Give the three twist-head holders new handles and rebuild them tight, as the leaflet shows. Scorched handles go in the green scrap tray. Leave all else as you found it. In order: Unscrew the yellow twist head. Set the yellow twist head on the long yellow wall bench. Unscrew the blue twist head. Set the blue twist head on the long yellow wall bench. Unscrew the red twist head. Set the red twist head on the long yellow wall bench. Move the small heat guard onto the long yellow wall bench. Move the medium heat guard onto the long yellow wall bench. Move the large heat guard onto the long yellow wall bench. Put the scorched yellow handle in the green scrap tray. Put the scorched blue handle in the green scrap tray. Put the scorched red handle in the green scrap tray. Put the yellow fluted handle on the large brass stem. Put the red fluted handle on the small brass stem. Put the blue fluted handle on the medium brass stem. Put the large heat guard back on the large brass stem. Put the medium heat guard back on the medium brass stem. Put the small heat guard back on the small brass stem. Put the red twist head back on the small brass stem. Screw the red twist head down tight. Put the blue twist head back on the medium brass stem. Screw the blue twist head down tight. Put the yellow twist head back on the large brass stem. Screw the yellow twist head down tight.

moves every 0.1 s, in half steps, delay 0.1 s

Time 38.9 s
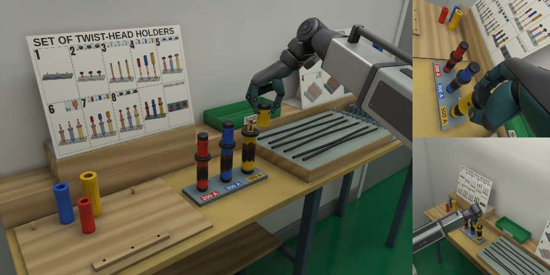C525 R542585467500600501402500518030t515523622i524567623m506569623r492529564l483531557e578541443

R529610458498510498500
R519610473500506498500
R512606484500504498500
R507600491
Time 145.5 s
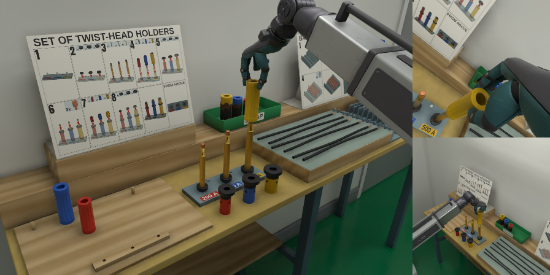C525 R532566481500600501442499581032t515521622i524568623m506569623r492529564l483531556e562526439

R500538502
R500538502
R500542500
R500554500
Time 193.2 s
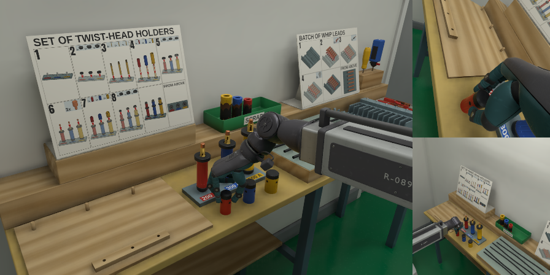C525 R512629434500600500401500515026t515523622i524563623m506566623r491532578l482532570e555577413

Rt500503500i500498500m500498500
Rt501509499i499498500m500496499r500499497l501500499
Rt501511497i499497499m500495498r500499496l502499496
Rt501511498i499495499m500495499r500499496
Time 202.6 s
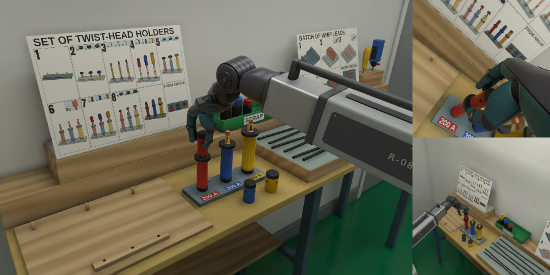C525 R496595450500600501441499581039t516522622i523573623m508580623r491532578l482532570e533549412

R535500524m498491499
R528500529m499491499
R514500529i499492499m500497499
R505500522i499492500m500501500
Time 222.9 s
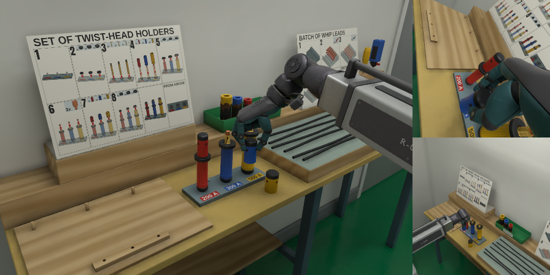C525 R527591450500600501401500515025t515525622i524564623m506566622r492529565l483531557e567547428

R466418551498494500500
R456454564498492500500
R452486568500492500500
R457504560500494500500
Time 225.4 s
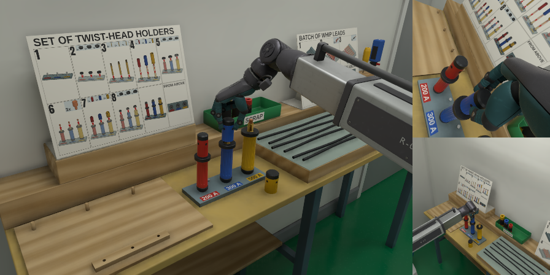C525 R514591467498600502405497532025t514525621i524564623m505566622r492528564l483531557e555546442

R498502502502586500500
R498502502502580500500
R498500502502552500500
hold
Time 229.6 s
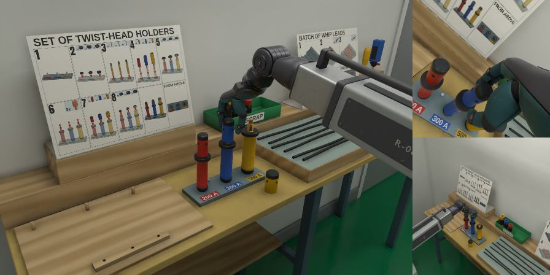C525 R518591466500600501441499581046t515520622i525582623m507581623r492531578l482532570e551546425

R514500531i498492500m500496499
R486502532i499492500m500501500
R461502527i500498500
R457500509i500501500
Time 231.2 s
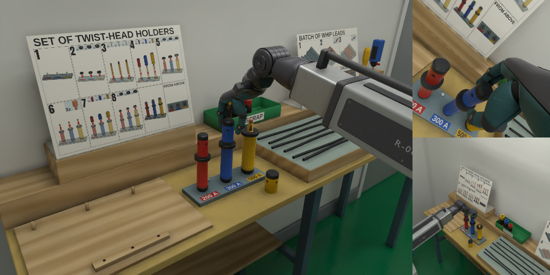C525 R519591466500600501441499581046t515519622i525583623m506577623r492531578l482532570e552547426

R516500530i499491500m500496499
R507502521i499492500m500501500
Ri500498500
R500500502i500501500m500502501
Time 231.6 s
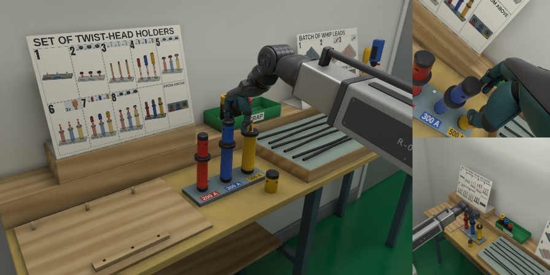C525 R521591470500600500441500581040t515519622i524574623m506574622r492531578l482532570e554546430

hold
Rm500501500
hold
R487500508
R466502516
R455502514
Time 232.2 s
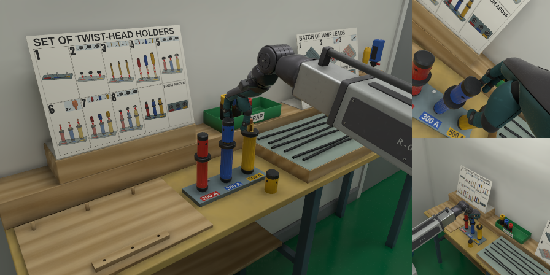C525 R520591471500600501441500581041t515519622i524576623m506576623r492531578l482532570e553546430

R462500499
R470500486
R467500480t506505500
R472500473t508508500
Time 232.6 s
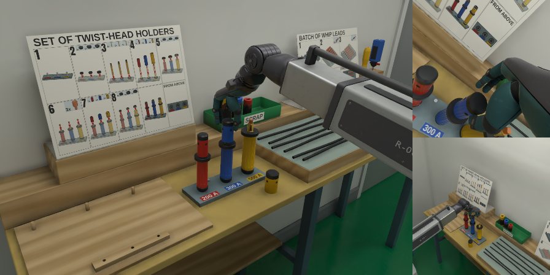C525 R513591471501600500441500581048t509513622i524576623m506576623r492531578l482532570e546546431

R487500459t507510499
R509500459
R525500473t499500500
R532500496t498498500
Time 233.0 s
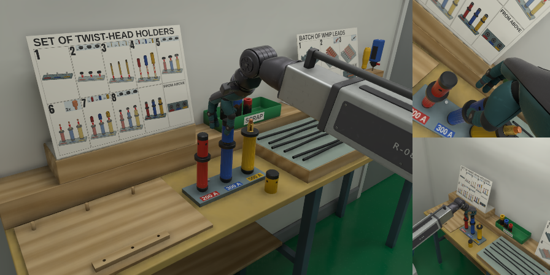C525 R510591463500600501441499581040t517521622i524576623m506576623r492531578l482532570e545547424

R532502514
R535502526
R537502526m499492499
R534502528m499490499
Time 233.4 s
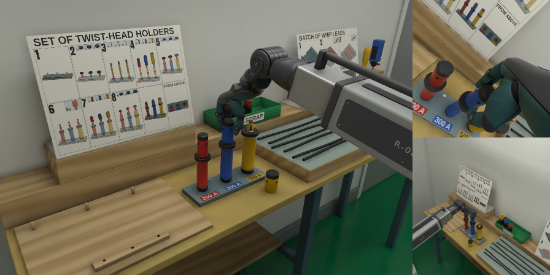C525 R517591465500600501441499580046t515519622i525580623m507582623r492531578l482532570e552547425

R522502532i498493500
R500500532i498491500m500499500
R471500530m500502500
R456500518i500500499
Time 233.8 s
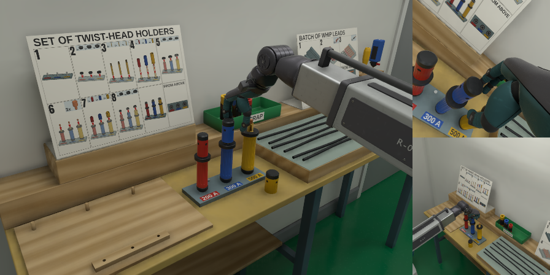C525 R520591470500600500441500581040t515519622i523576623m506573623r492531578l482532570e553547430

R462502499i500501500
R468500484m500501500
R467500480t506505500i500501500
R472500473t508508500
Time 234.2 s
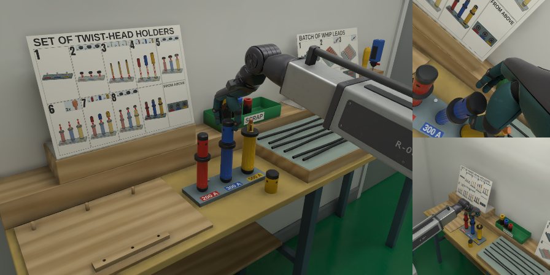C525 R513592471501600500441500581047t509513622i523575623m506576623r492531578l482532570e546547431

R487502459t507510499
R507500459t503506499
R525500473t499500500
R532500496t498498500
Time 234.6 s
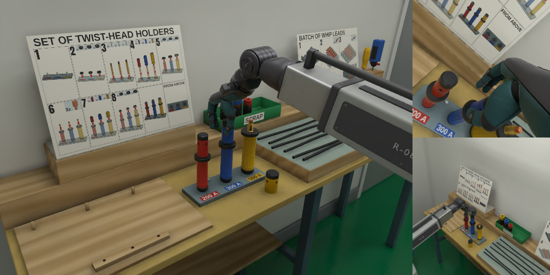C525 R511592462500600501441499581040t517521622i523576623m506576623r492531578l482532570e546547422

R534502514
R535502526
R538502528m498492499
R532500528m499490499
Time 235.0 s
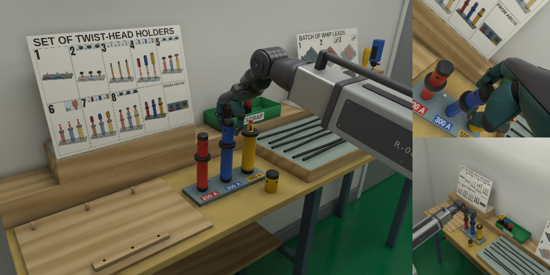C525 R516592464500600501441499580047t515519622i524579623m507583624r492531578l482532570e550547424

R522500530i499493500m500492499
R500502532i499491500m500499500
R472502532m500502500
R456500518i500499500
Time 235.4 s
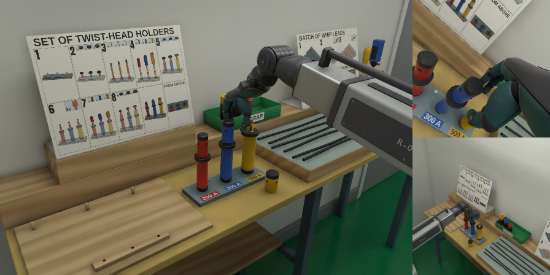C525 R519592471500600500441500581040t515519622i524575623m506574623r492531578l482532570e551547431

R462500499i500502500m500502500
R468500484
R467500480t506505500
R472500473t508508499
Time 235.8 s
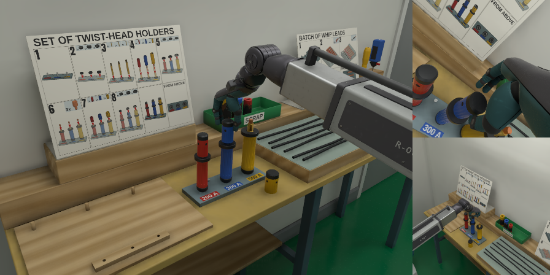C525 R513592471501600500441500581048t509513622i524576623m506576623r492531578l482532570e546547431

R487500459t507510499
R507500457
R525500473t499500500
R532502496
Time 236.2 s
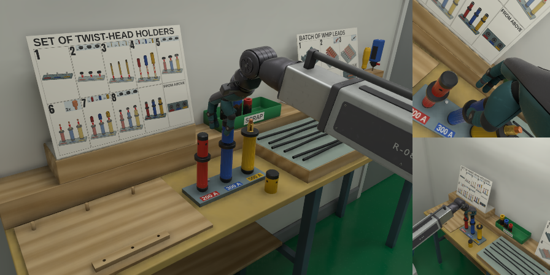C525 R510592463500600501441499581040t517521622i524576623m506576623r492531578l482532570e545547423

R534502514t498498500
R535502526
R538502528m499492499
R532500528m499490499
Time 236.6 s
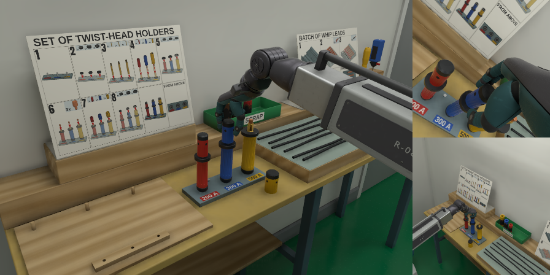C525 R516592464500600501441499580046t515520622i524578623m507583623r492531578l482532570e550547424

R522500532i498493500m499492499
R511500527i498491500m500499500
R504502516m500502500
Ri500499500
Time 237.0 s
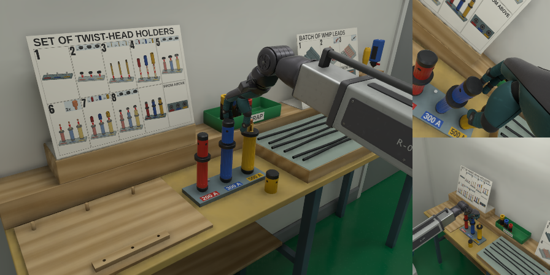C525 R521592470500600500441500581040t515519622i523576623m506573622r492531578l482532570e554547429

Ri500501500
hold
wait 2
R498498500
hold
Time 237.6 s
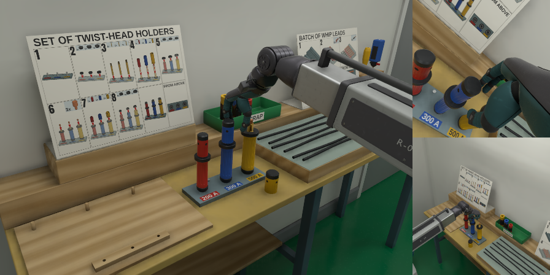C525 R521592470500600501441500581041t515519622i523575623m506576623r492531578l482532570e554547430

hold
hold
R479502513
R460502521498500500500
R457502509
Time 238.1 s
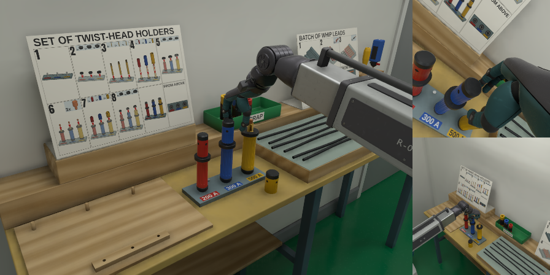C525 R519592471500600501441500581041t515519622i523575623m506576623r492531578l482532570e552547430

R467500490
R468500482
R467500478t507506500
R480500466t509509499
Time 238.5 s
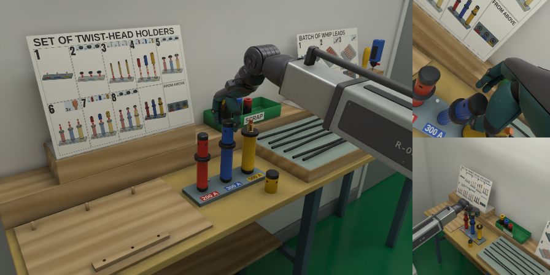C525 R511592470500600500441501581049t510512623i523575623m506576623r492531578l482532570e544547430

R497500456t506510499
R518500464t501503499
R530500484t498499500
R533500506
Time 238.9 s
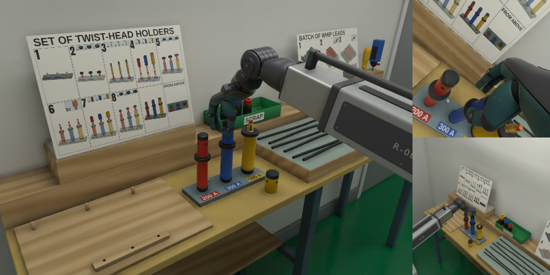C525 R511592463500600500441500581039t517521622i523575623m506576623r492531578l482532570e545547423

R535502520
R538502528
R535502526m499491499
R528502529i499495500m499491499
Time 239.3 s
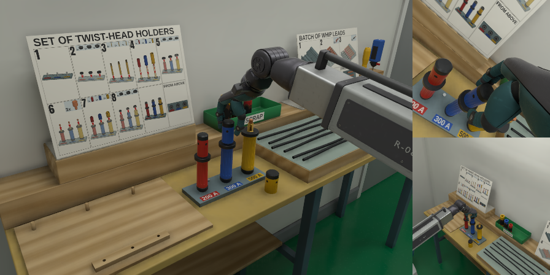C525 R517592465500600500441500580047t515520622i525580623m507582623r492531578l482532570e551547425

R512500533i498492500m500497500
R486500532i499492500m500501500
R461502525i500498500
R457502507i500501500
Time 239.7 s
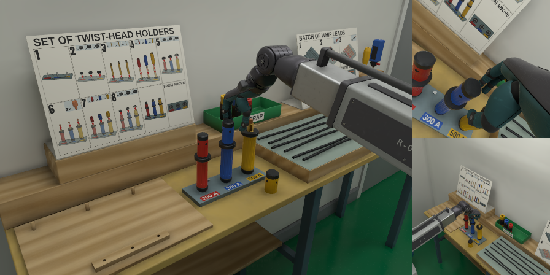C525 R519592471500600500441500581041t515519622i523575623m506574623r492531578l482532570e552547431

R467500490
R469500482t504504500
R467500478t507506500
R478500467t508509499
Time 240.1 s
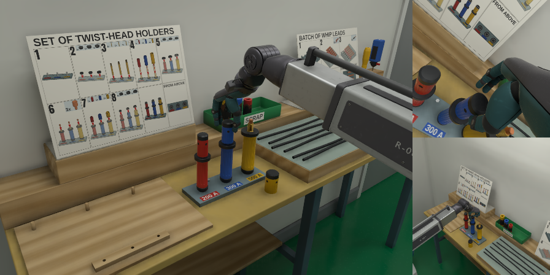C525 R512592470500600500441500581049t511512623i523576623m506576623r492531578l482532570e544547430

R497500456t506510499
R518500466t501503500
R530500484t498499500
R533500506
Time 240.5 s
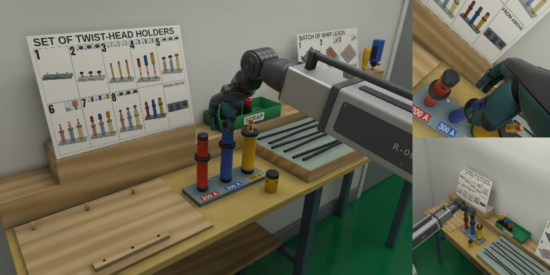C525 R511592463500600500441500581039t517521622i523576623m506576623r492531578l482532570e545547423

R535500520
R538500528
R535500526m498491499
R528502529i499495500m499491499
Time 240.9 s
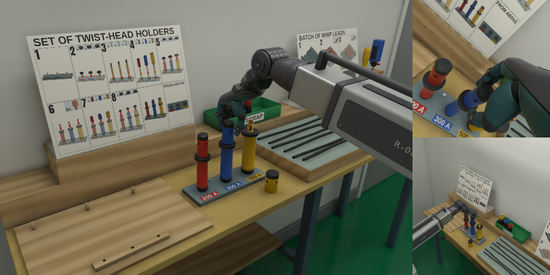C525 R517592465500600500441500580047t515520622i525581623m507582623r492531578l482532570e551547425

R512502531i499492500m500497500
R486500532i499492500m500501500
R461500527i500498500
R457502509i500501500
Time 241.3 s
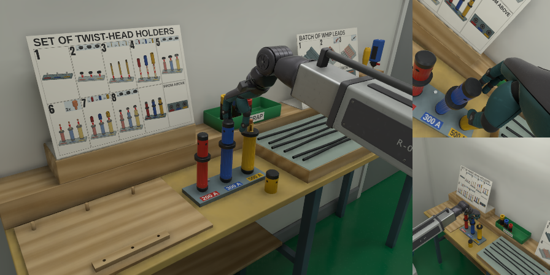C525 R519592471500600500441500581040t515519622i524575623m506574623r492531578l482532570e552547431

R467500490
R467500480t504504500
R467500478t507506500
R480500466t509509499
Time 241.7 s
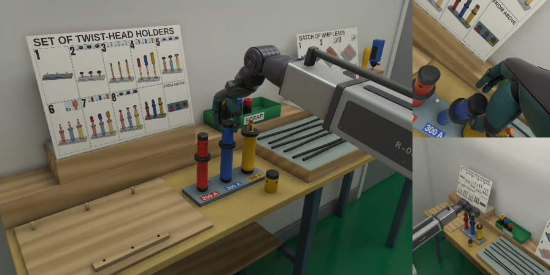C525 R512592470500600500441501581048t509512622i524576623m506576623r492531578l482532570e546547431

R497500456t506510499
R518500464t501503500
R530500484t498499500
R533500506
